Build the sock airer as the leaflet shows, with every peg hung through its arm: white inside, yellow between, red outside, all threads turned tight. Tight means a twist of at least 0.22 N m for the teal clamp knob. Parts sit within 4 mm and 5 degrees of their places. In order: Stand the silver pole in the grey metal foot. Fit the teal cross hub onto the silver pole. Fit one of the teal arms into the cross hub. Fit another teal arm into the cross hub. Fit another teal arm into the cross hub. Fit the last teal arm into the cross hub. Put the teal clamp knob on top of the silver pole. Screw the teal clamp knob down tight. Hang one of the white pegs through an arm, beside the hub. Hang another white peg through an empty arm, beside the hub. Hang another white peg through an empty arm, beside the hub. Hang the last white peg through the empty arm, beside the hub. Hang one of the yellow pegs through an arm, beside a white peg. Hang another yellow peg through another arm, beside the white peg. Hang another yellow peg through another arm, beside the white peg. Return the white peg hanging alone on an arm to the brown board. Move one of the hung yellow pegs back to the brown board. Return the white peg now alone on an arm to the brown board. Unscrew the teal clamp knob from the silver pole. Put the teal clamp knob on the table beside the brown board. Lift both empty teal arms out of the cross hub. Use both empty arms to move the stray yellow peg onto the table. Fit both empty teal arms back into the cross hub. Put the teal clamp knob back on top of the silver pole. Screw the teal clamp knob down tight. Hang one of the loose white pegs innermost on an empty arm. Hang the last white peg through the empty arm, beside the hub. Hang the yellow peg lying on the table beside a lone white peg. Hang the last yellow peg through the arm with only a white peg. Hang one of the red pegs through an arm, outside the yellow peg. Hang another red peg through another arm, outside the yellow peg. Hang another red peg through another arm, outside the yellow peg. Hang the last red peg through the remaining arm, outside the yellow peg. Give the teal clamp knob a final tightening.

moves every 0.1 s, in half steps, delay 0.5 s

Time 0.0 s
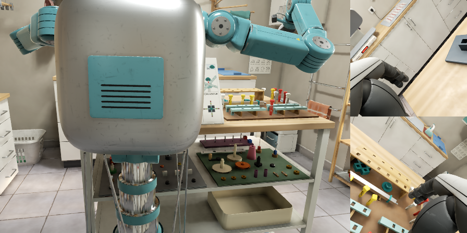C516 R608515537500600500500500600096t515488623i521606624m504606625e604509456 L416521567500600500499500400096t515512623i521394624m504394625e358503510

hold
R500494500 L500494500
R499480498e497492507 L500480500e510498501
R501464497e497478509 L499462498e514490500
R499450498e497464509 L501450497e517480501
R500448500e498458508 L501448497e517476501
R501448502e499454506 L501450502e516470499
R500456500e498456501 L499456503e512470497
R500458500e498460501 L500458500e512472497
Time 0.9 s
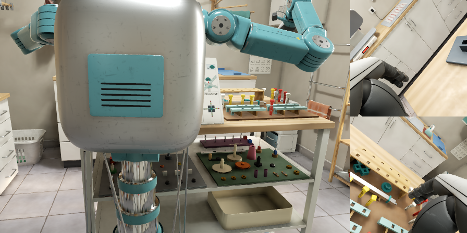C516 R608512537500600500500500600096t515488623i521606624m504606625e604508457 L416518567500600500499500400096t515512623i521394624m504394625e359503510

R501462502e497466502 L500462500e512476497
R499472503e495476503 L501474502e511482495
Re495492503 Le509498496
L500500500
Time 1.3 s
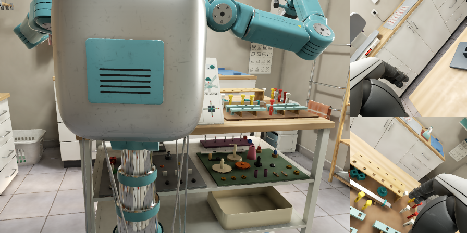C516 R608501537500600500500500600096t515488623i521606624m504606625e603499459 L416507567500600500499500400096t515512623i521394624m504394625e362498510

R500502500
hold
hold
hold
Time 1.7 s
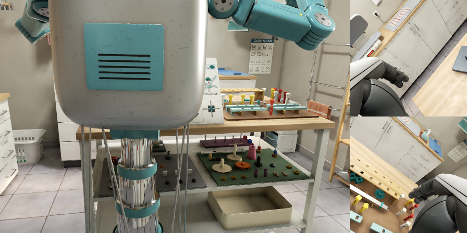C516 R608494537500600500500500600096t515488623i521606624m504606625e603492459 L416500567500600500499500400096t515512623i521394624m504394625e365492509

B499501498
B497503494
B495506488
B492509482
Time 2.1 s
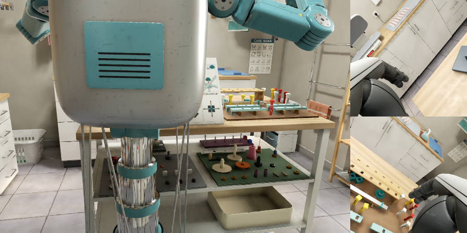C516 R608494537500600500500500600096t515488623i521606624m504606625e602492459 L416500567500600500499500400096t515512623i521394624m504394625e366493509

B490512476
B487515471
B485518465
B483521459
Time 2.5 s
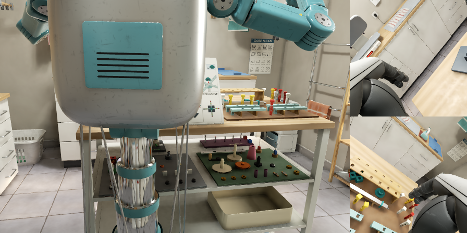C516 R608495535500600500502500600096t515488623i521606624m504606625e602492458 L417500567500600500498500400096t515512623i521394624m504394625e366493509

B481524454
B479526449
B477528445
B475531440
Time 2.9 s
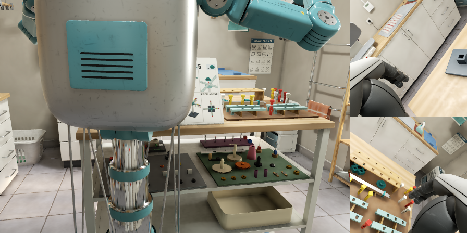C516 R610495519500600500510500600096t515488623i521606624m504606625e598492444 L421500566500600500490500400096t515512623i521394624m504394625e366493512

B473533436
B472535432
B471537429
B470539426
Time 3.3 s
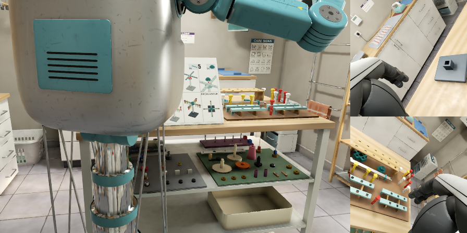C516 R608494489500600500524500597096t515488623i521606624m504606625e586492419 L429500564500600500476500403096t515512623i521394624m504394625e366493518

B469541423
B468542421
B467543419
B467543417
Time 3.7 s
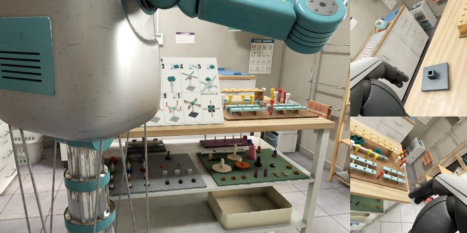C516 R600494449500600500543500590096t515488623i521606624m504606625e565492385 L439500558500600500457500410096t515512623i521394624m504394625e368493526

B467544416
B466544416
B466545416
B466545416
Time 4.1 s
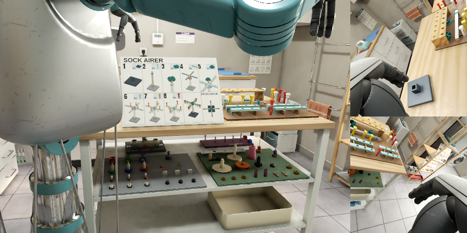C516 R579494405500600500563500578096t515488623i521606624m504606625e531492352 L448500549500600500437500422096t515512623i521394624m504394625e372493534

B466544416
B467543417
B468542419
B468541421
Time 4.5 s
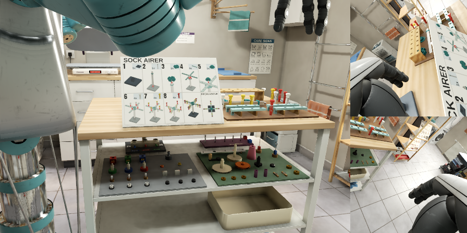C516 R546494365500600500581500559096t515488623i521606624m504606625e486492326 L457500537500600500419500441096t515512623i521394624m504394625e379493542

B469540423
B470539426
B471537429
B472535432
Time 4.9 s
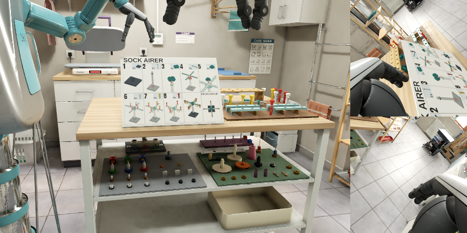C516 R504494334500600500593500536096t515488623i521606624m504606625e436492312 L461500523500600500407500464096t515512623i521394624m504394625e387493548

B473533436
B475531440
B477529445
B479526450
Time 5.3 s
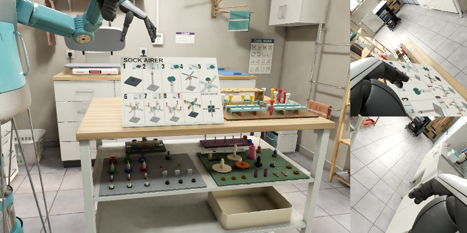C516 R460494316500600500599500514096t515488623i521606624m504606625e388492310 L462500511500600500401500486096t515512623i521394624m504394625e397493552

B481523454
B483521459
B485518465
B487515471
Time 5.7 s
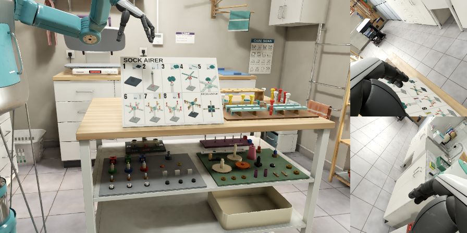C516 R421494310500600500600500495096t515488623i521606624m504606625e348492318 L461500500500600500400500506096t515512623i521394624m504394625e405493553

B490512476
B493509482
B495506488
B497503494
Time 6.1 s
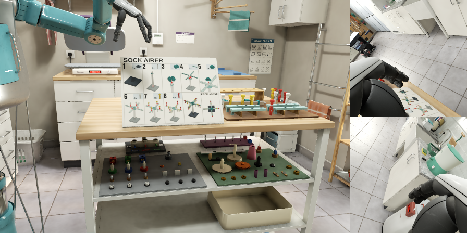C516 R394494310500600500598500481096t515488623i521606624m504606625e321492328 L459500493500600500402500519096t515512623i521394624m504394625e411493553

B498501498
B496503497
B492507493
B487512489
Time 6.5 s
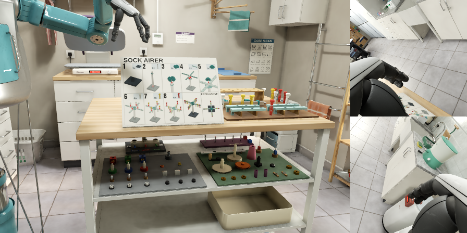C516 R381494311500600500597500475096t515488623i521606624m504606625e308492336 L458500489500600500403500526096t515512623i521394624m504394625e414493553

B483515486
B479519483
B476522480
B472525477
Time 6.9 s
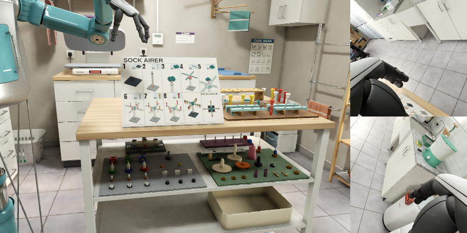C516 R378495311500600500596500473096t515488623i521606624m504606625e305492337 L457500489500600500404500527096t515512623i521394624m504394625e414493553

B469529474
B466532471
B463535468
B460537466
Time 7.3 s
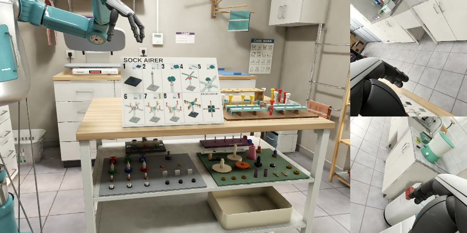C516 R365495318500600500595500469096t515488623i521606624m504606625e294492346 L452500492500600500405500531096t515512623i521394624m504394625e412493557

B457540464
B455542461
B453544459
B452546458
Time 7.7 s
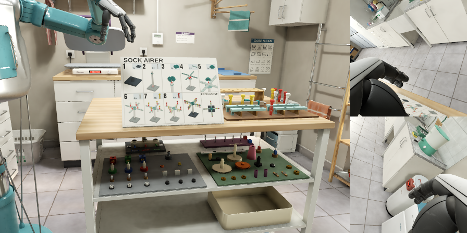C516 R342494332500600500592500461096t515488623i521606624m504606625e275492364 L443500498500600500408500539096t515512623i521394624m504394625e409493565

B450547458
B449549456
B448550455
B447550455
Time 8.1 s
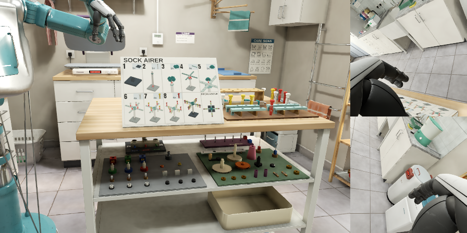C516 R313494353500600500587500451096t515488623i521606624m504606625e251492392 L432500506500600500413500549096t515512623i521394624m504394625e406493577

B447550455
B447550454
B447550454
B448550455
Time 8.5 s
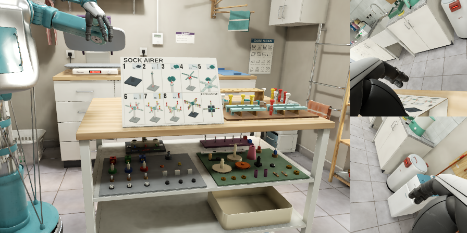C516 R282494382500600500580500440096t515488623i521606624m504606625e226492428 L421500518500600500420500560096t515512623i521394624m504394625e405493591

B449549456
B450548457
B451546458
B453544460
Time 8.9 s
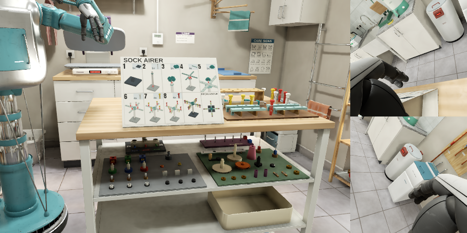C516 R254494416500600500571500429096t515488623i521606624m504606625e205492470 L411500531500600500430500571096t515512623i521394624m504394625e405493606

B455542462
B457540464
B460537466
B463535468
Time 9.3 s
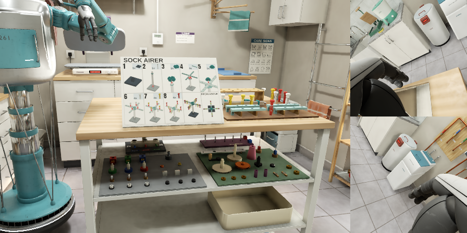C516 R232494453500600500560500420096t515488623i521606624m504606625e191492513 L403500546500600500440500580096t515512623i521394624m504394625e407493621

B465532470
B468529473
B472525477
B476522480
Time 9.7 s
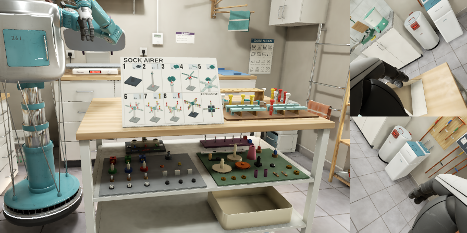C516 R218494487500600500551500414096t515488623i521606624m504606625e183492552 L398500559500600500449500586096t515512623i521394624m504394625e411493634

B480519483
B483515486
B487511489
B491507492
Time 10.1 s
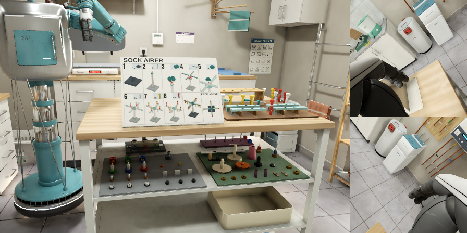C516 R209494513500600500543500410096t515488623i521606624m504606625e180492583 L395500570500600500457500590096t515512623i521394624m504394625e414493643

B496504496
hold
hold
hold
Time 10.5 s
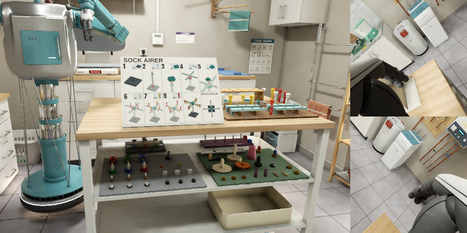C516 R205494528500600500539500408096t515488623i521606624m504606625e180492601 L394500575500600500462500592096t515512623i521394624m504394625e417493648

hold
hold
hold
hold
